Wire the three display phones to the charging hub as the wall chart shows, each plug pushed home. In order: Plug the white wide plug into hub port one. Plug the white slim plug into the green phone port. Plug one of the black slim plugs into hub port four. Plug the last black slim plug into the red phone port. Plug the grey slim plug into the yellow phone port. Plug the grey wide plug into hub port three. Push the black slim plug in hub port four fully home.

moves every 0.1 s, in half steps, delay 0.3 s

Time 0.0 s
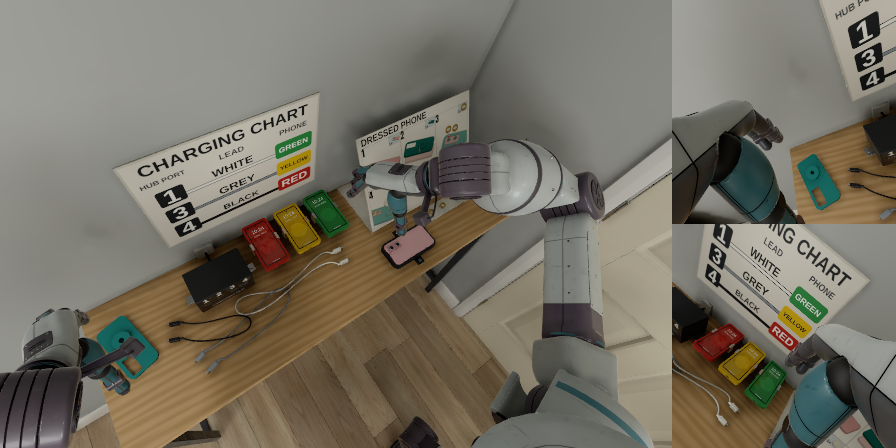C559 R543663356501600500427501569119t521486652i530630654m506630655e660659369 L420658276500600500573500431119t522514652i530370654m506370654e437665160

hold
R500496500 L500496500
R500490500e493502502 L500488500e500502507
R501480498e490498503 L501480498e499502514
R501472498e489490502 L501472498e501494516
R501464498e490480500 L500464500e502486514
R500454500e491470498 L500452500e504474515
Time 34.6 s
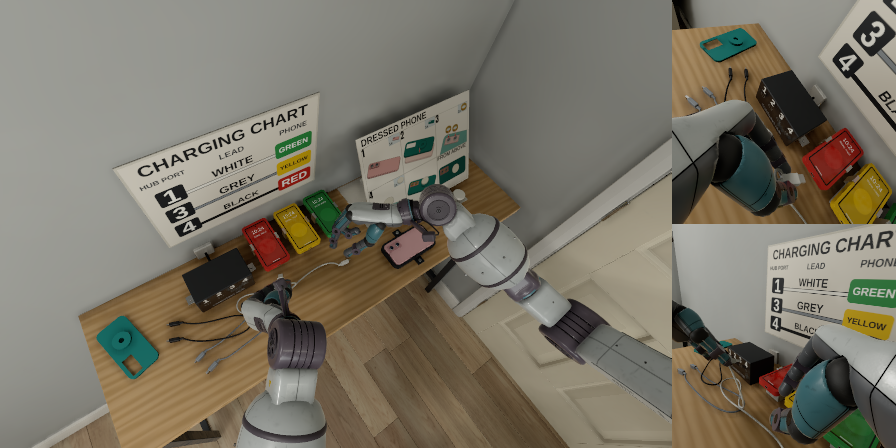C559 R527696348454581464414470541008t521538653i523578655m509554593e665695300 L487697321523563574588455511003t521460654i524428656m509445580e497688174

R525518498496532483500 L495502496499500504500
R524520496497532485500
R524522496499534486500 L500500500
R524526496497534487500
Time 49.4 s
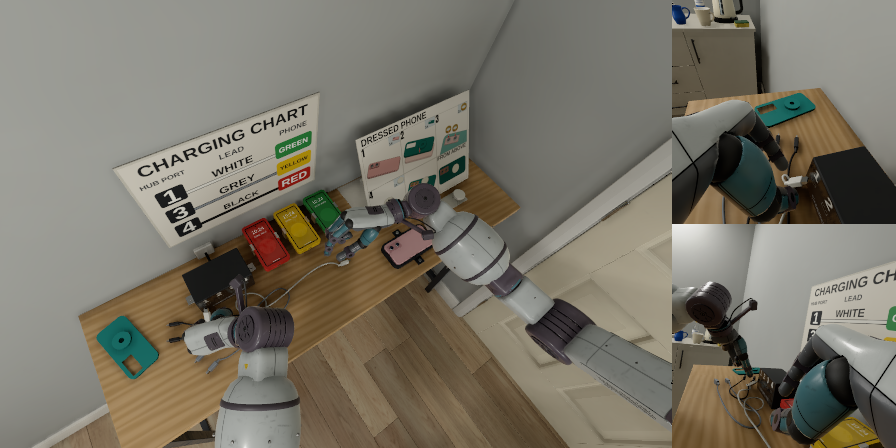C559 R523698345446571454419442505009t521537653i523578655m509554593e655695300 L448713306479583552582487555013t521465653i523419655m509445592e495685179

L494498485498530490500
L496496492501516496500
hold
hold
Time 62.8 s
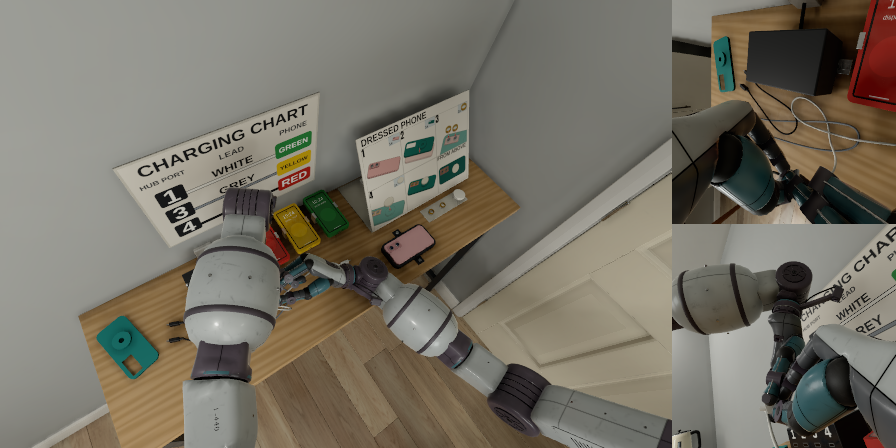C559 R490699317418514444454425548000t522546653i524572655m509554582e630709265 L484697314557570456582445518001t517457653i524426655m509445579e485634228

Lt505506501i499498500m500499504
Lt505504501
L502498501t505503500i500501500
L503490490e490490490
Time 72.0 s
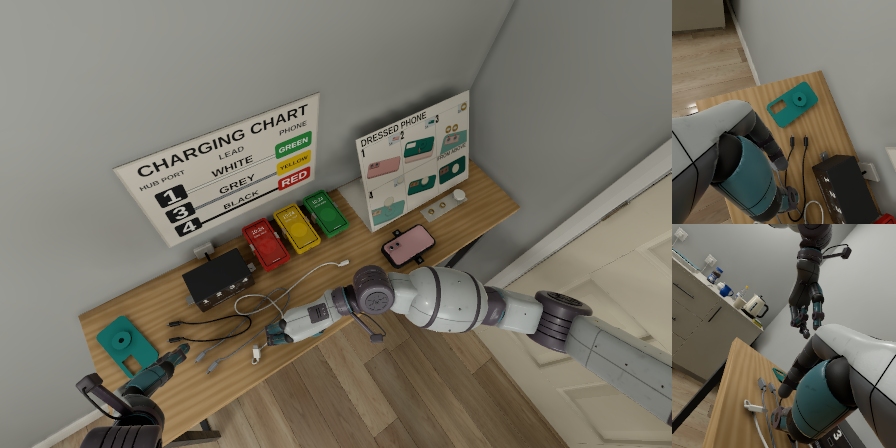C559 R493709296445583492424446463007t521538653i524576655m509554591e653690305 L442682279529557577570433523012t521465653i523419655m509446592e466622131

hold
hold
R503500503
hold
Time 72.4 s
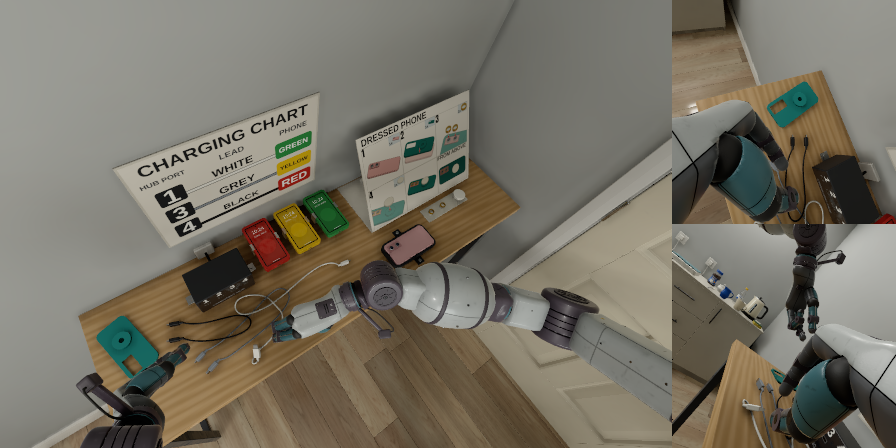C559 R495708296445583491424446463009t521537654i523578655m509554593e654689306 L442682279529557577570433523012t521465653i523419655m509446592e466622131

hold
hold
R503476537494502508500 L534526500495504512500
R509450574487502515500 L571554499491510524500
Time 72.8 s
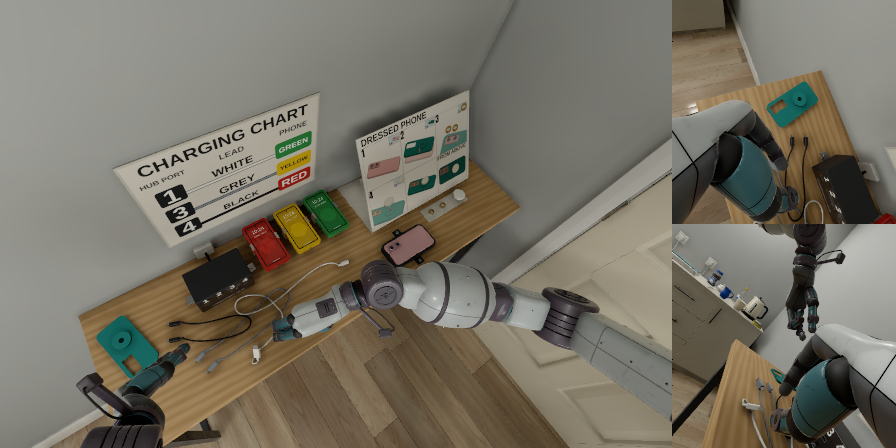C559 R495708297445583491424446463009t521537654i523578655m509554593e655689306 L443682279529557577570433523012t521465653i523419655m509446592e466622131

R512438593485504518500 L591568500488512527500
R511440590485504519500 L590566501488512527500
R508444584485502519500 L585566500487512525500
R506450575486502517500 L584568499486512527500e499534536
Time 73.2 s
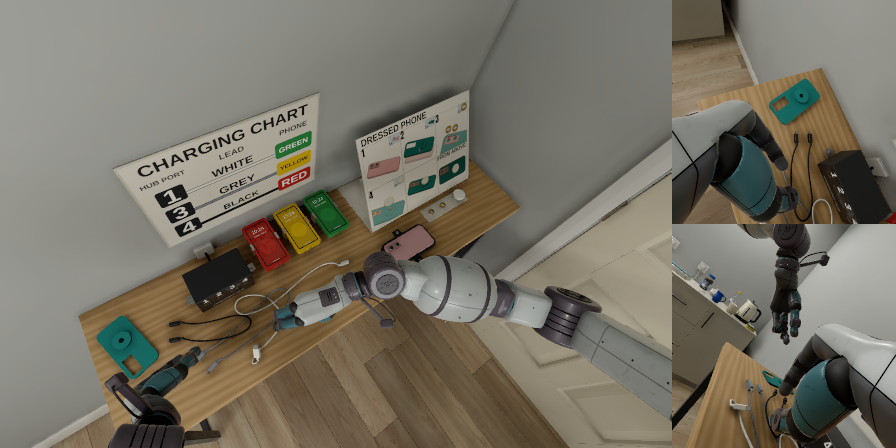C559 R496703304441580488427441466009t521537654i523578655m509554593e656688307 L449687279527561574576440523012t521465653i523419655m509446592e466624132

R501470545 L585568500484512526500
R502490517497500503500 L582562501485512524500
L552538499490506515500
L518512500496502505500
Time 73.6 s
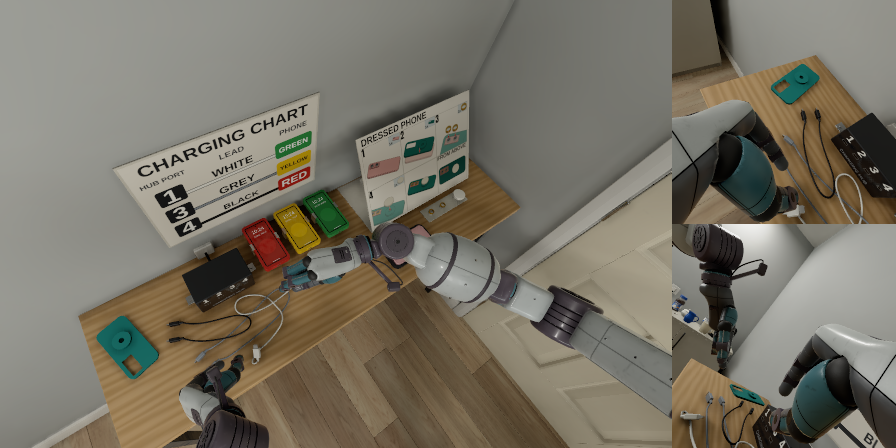C559 R498690321431570481435429475009t521537654i523578655m509554593e655689307 L467702278519573566588458520012t521465653i523419655m509446592e466631137

hold
L498502499
L500502500
hold
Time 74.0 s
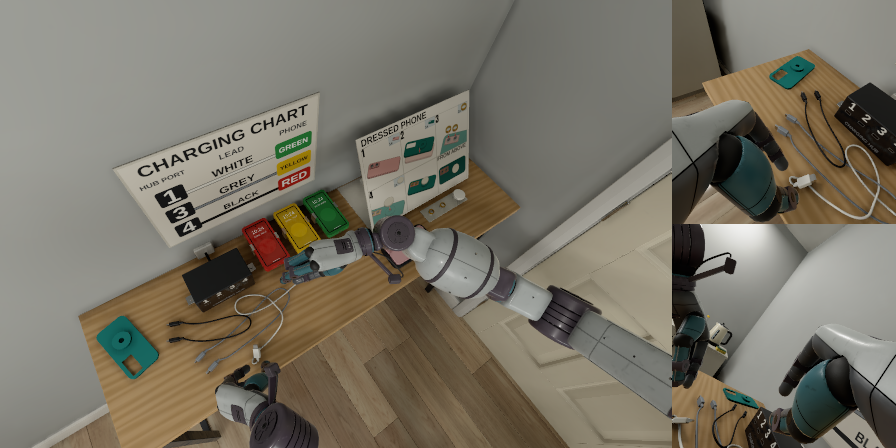C559 R498689323430569480436427476009t521537654i523578655m509554593e655689307 L478710278514579560594470518012t521465653i523419655m509446593e467637143

L502500501
L503502503
hold
hold
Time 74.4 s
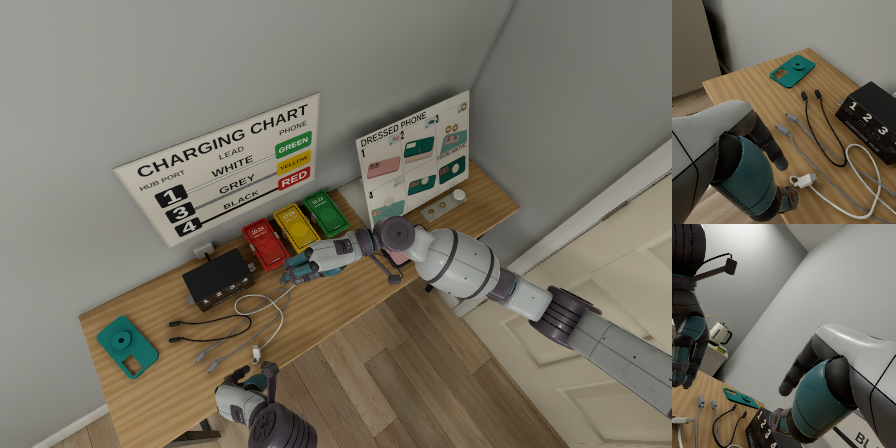C559 R498689323430569480436427475009t521537654i523578655m509554593e655689307 L478711278514579560593470518012t521465653i523419655m509446593e467637143

hold
hold
L496514515500500503500
L491528529
L490538534500500503500
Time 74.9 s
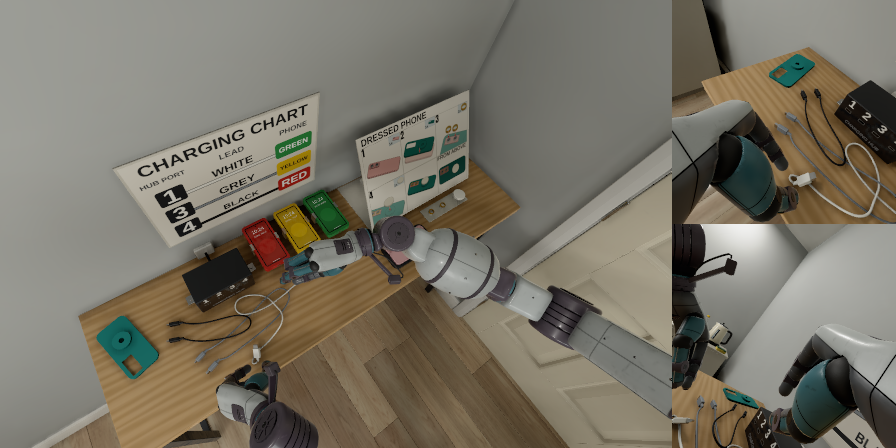C559 R498689323430569480436427475009t521537654i523578655m509554593e655689307 L478711278514579560593469518012t521465653i523419655m509446593e467637143

L490534531500498503500
L494530523500498503500e501514530
L500526516
L500524510
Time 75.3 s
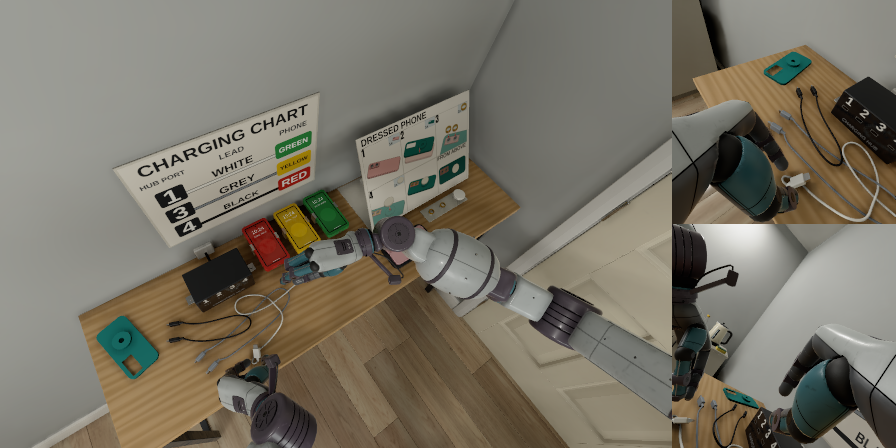C559 R498689323430569480436428475009t521537654i523578655m509554593e655689307 L477716283513579560594471518012t521465653i523419655m509446593e467641148

L501522508
L499514504
hold
hold
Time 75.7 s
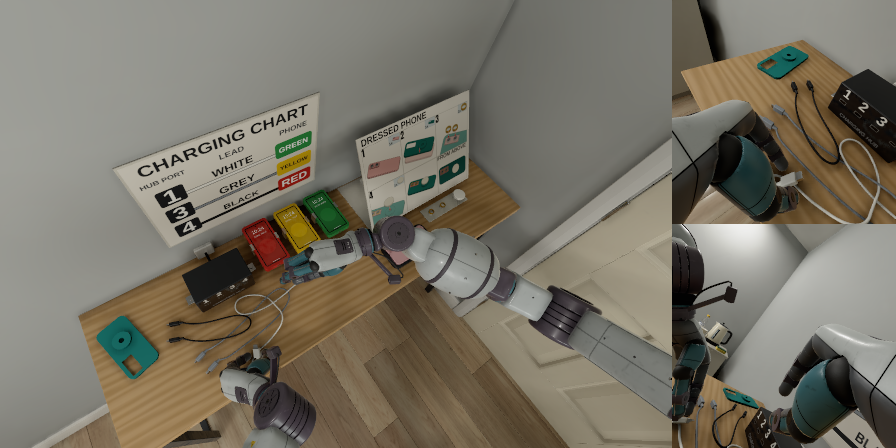C559 R498689323430569480436427475009t521537654i523578655m509554593e655689307 L476721287512579560594472519012t521465653i523419655m509446593e468644153

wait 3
Li500499501
L498502499
hold
hold
Li499497500
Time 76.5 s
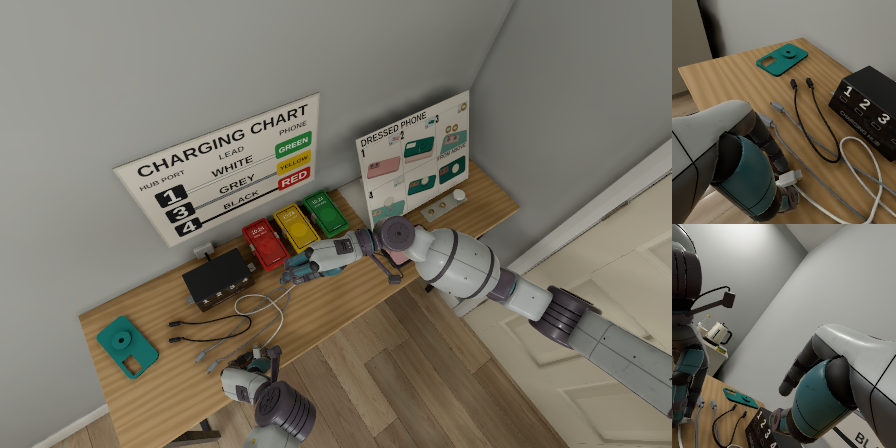C559 R498689323430569480436427475009t521537654i523578655m509554593e655689307 L476723287512579560594472519012t521465653i523420655m509446593e468645154

L500502500500502500500
L500500503500508500500
L498500506500514500500i499497500
Li499497500
L499500502500504500500
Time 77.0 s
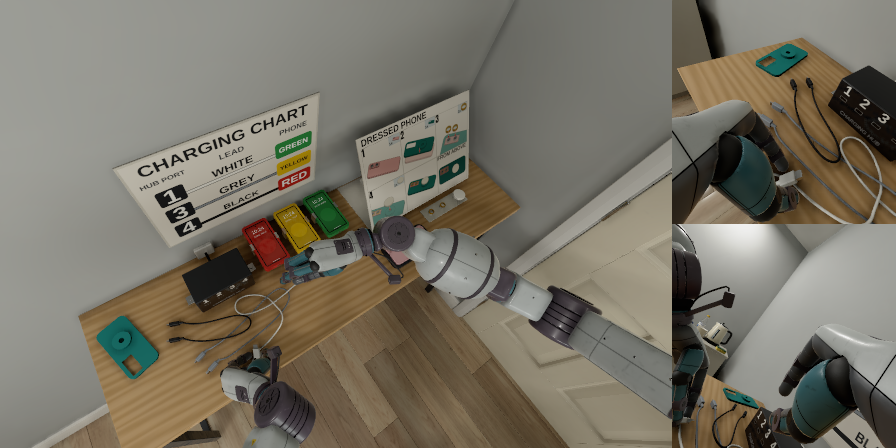C559 R498689323430569480436427476009t521537654i523578655m509554593e655689307 L476723287512579560594472518012t521465653i523420655m509446593e468645153

hold
Lt500498500i500499501
Lt500495500i500503500
Lt500495500i500504500
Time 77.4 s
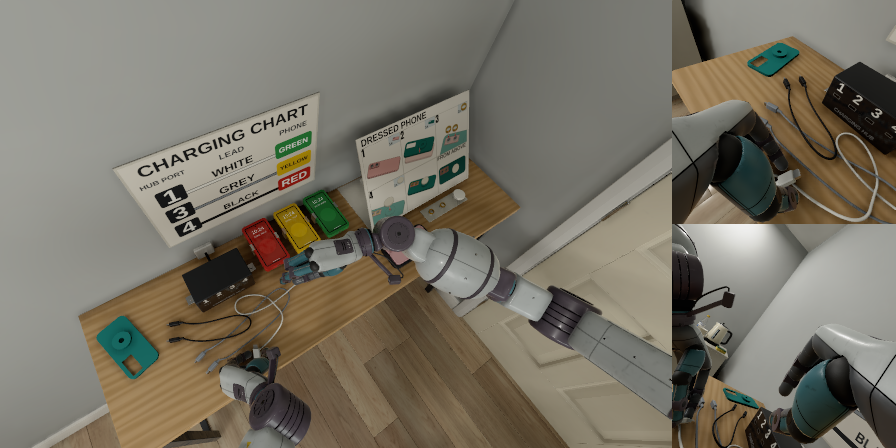C559 R498689323430569480436427475009t521537654i523578655m509554593e655689307 L476723288516580559595472512012t521465653i523419655m509446593e468644152

Lt500495500i501506500
Lt500496500
Lt500496500i501505500
Lt500496500i500503500
Lt500497499i500504499
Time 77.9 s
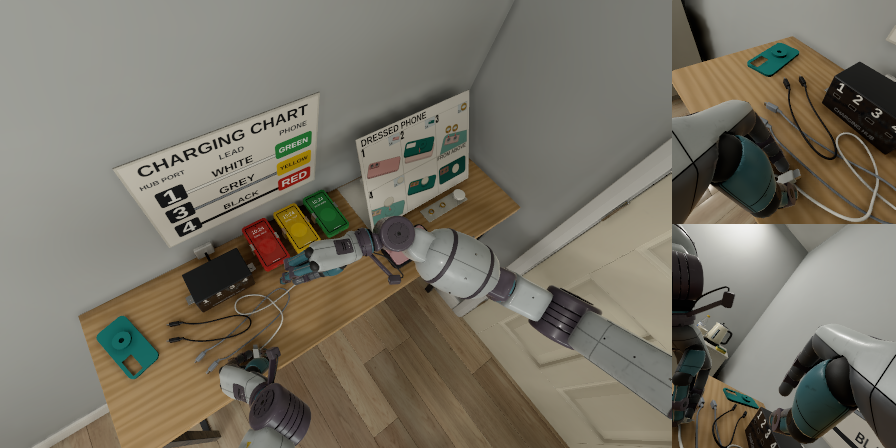C559 R498689323430569480436427475009t521537654i523578655m509554593e655689307 L476723288516580559595472512006t521460653i523422655m509446593e468644152

Lt501493497i501508497m500500497
Lt501489496i502512496m500501496
hold
Lm500500496
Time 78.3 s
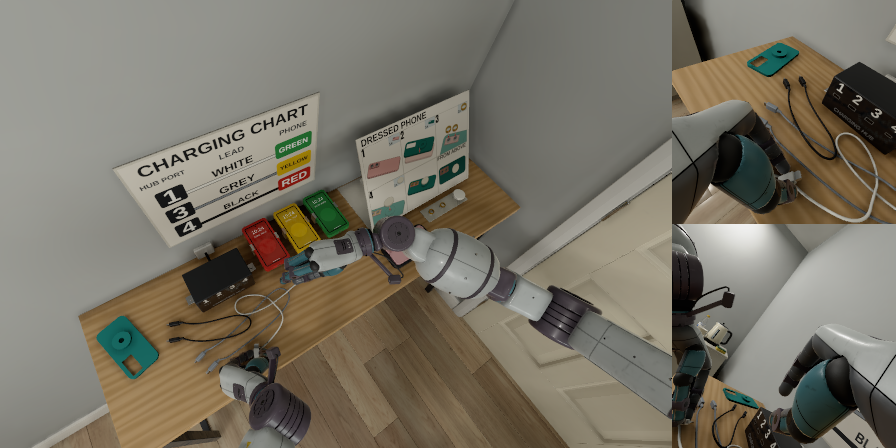C559 R498689323430569480436427475009t521537654i523578655m509554593e655689307 L476723288516579559595472512002t521458654i524425655m509446593e468644152

Lm500500496
Lm500500496
Lm500500496
Lt501492498i501508498m500500498
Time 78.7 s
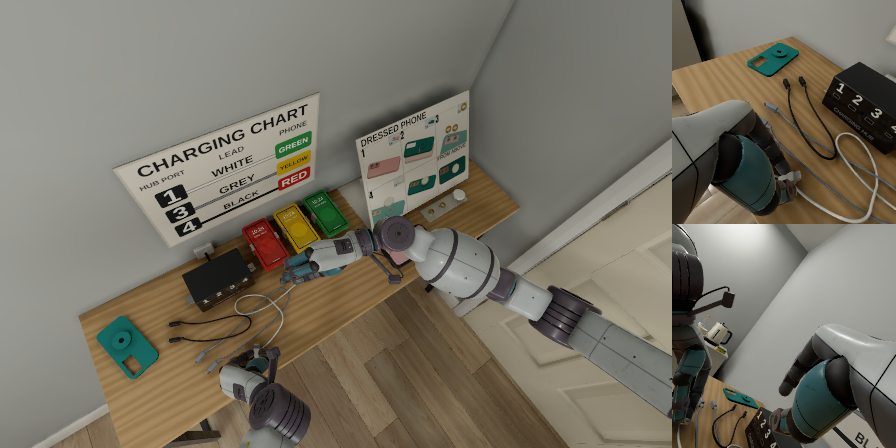C559 R498689323430569480436427475009t521537654i523578655m509554593e655689307 L476723288516579559595472512000t521457653i524426655m509446588e468644152

Lt500497499i500503499m500500501
Lt500501500i500499500
Lm500500502
Lt500501500
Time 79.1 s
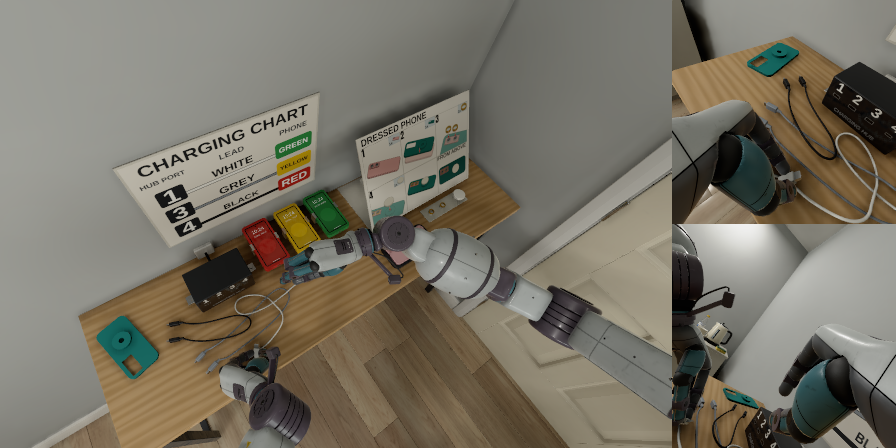C559 R498689323430569480436427475009t521537654i523578655m509554593e655689307 L476723288516579559595472512000t521457653i524426655m509446583e468644152

Lt500501500i500499500
Lt500503500i499497500
Lt500503500
Li500498500m500500501
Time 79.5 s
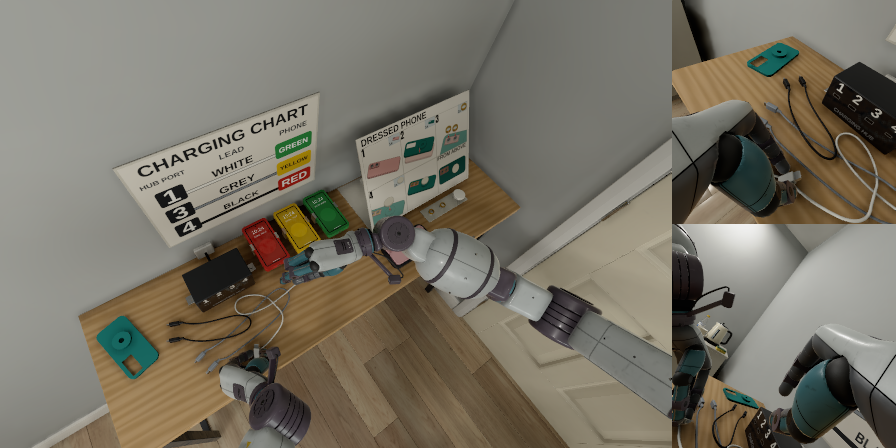C559 R498689323430569480436427475009t521537654i523578655m509554593e655689307 L476723288516579559595472512003t521458653i524424655m509446585e468644152

Lt500502500m500500503
Li500499500m500499504
Lm500499504
hold
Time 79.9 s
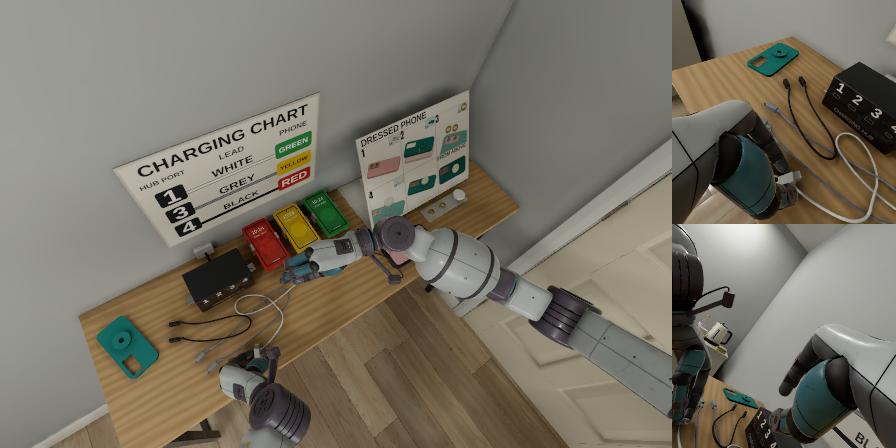C559 R498689323430569480436427475009t521537654i523578655m509554593e655689307 L476723288516579559595472512007t521462653i523422655m509446586e468644152

Lm500500503
hold
hold
L502502501500500510500
L504504501499500520500
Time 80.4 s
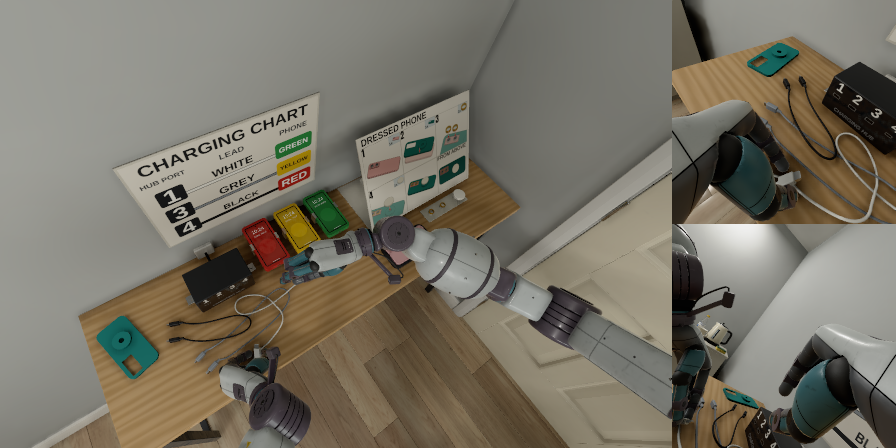C559 R498689323430569480436427475009t521537654i523578655m509554593e655689307 L476723288516579559595472512009t521462653i523421655m509446592e468644152

L507506501500500526500
L506504499500500526500
L504504501500500516500
hold
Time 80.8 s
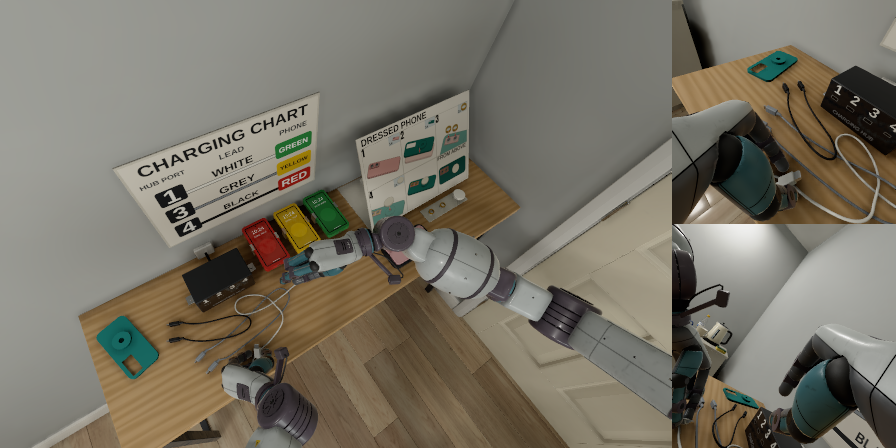C559 R498689323430569480436427475009t521537654i523578655m509554593e655689307 L476724288508581558597481512009t521462653i523421655m509446592e468645154

hold
hold
L503500500
Lt501500500i500501500e498496506
Lt500496500i500505500
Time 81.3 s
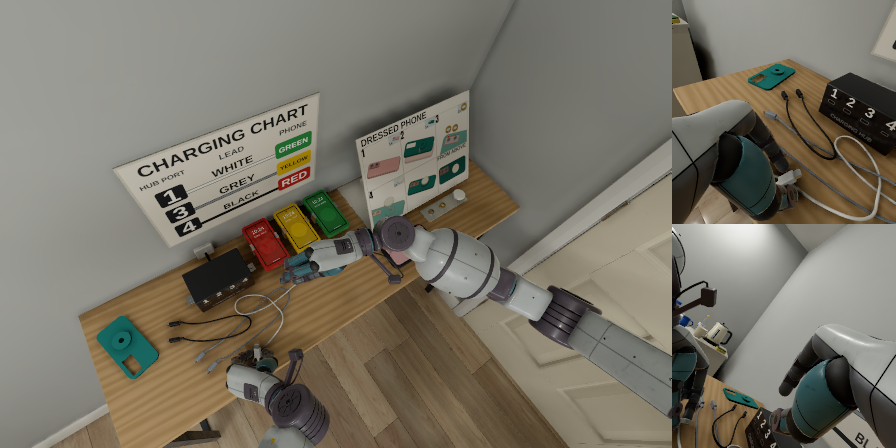C559 R498689323430569480436427475009t521537654i523578655m509554593e655689307 L476724288501581558599490512009t521463653i523421655m509446592e469648155

hold
L502500501500500500500i501505500
Lt500501500i500501500
L500500500t501497499i501505498m500500499
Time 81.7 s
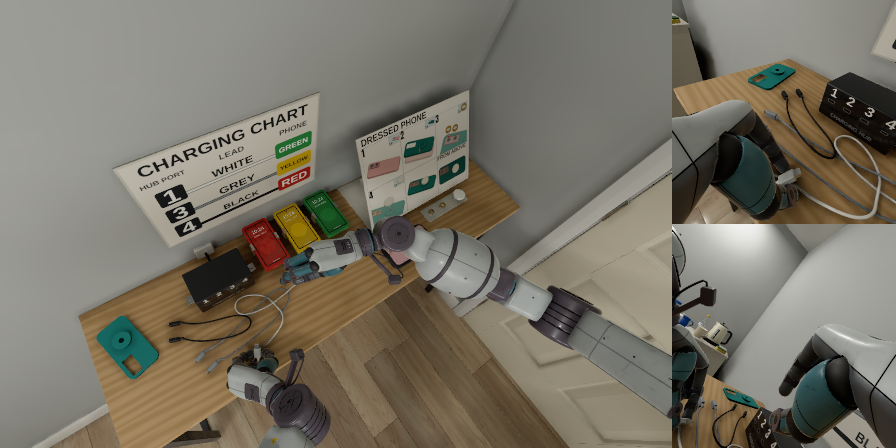C559 R498689323430569480436427475009t521537654i523578655m509554593e655689307 L477724288501581558599491512006t521461653i524424655m509446592e469647156

Lt501492498i501508497m500500496
Lt502488497i502511497
Li501509498m500500496
Li501509497m500500496
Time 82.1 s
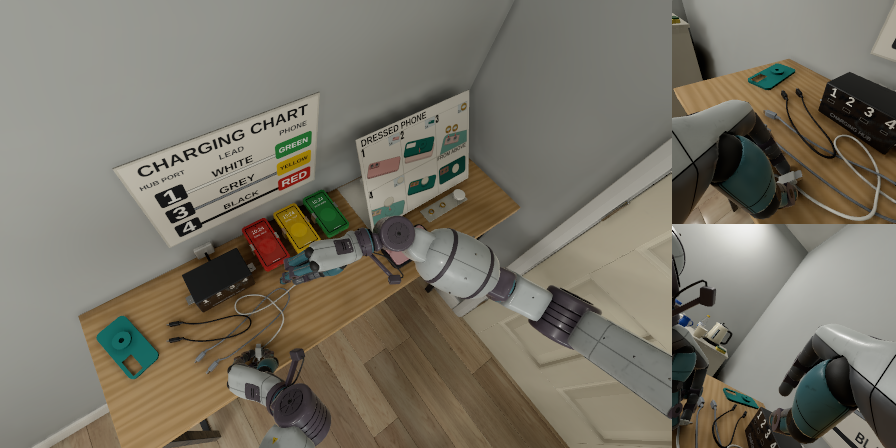C559 R498689323430569480436427475009t521537654i523578655m509554593e655689307 L477724288501581558599491512004t521460653i524427654m509446592e469647156

Lt501489497i501510497m500500496
Lm500500496
Lm500500496
L500498500
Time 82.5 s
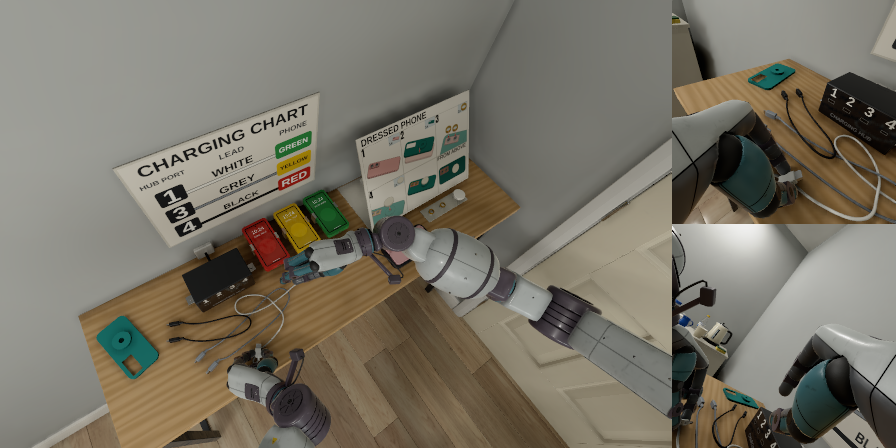C559 R498689323430569480436427475009t521537654i523578655m509554593e655689307 L477724288501581558599491512002t521459653i524428654m509445586e469647156

L500490503m500500496
L498478506
L494468513
L493466521t502489497m500499499
